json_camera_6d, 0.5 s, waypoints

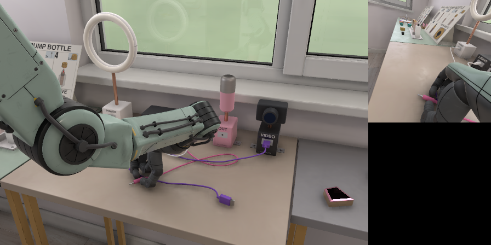R -118 158 846, -31 92 23, -58 -37 72, 5, tips 22 39 129, 24 74 131, 8 53 89, -13 48 79. Base. Camera 514, -1 -90 -44
{"arm": {"position": [-0.118, 0.158, 0.846], "rotation": [-0.754, -0.092, -0.650, -0.579, -0.374, 0.725], "gripper": 0.005, "thumb": [0.022, 0.039, 0.129], "index": [0.024, 0.074, 0.131], "middle": [0.008, 0.053, 0.089], "ring": [-0.013, 0.048, 0.079]}, "base": [0.000, 0.000, 0.000]}

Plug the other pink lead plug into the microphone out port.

{"arm": {"position": [-0.118, 0.159, 0.847], "rotation": [-0.755, -0.091, -0.650, -0.579, -0.373, 0.725], "gripper": 0.000, "thumb": [0.022, 0.043, 0.129], "index": [0.025, 0.068, 0.131], "middle": [0.008, 0.053, 0.089], "ring": [-0.013, 0.049, 0.079]}, "base": [0.000, 0.000, 0.001]}
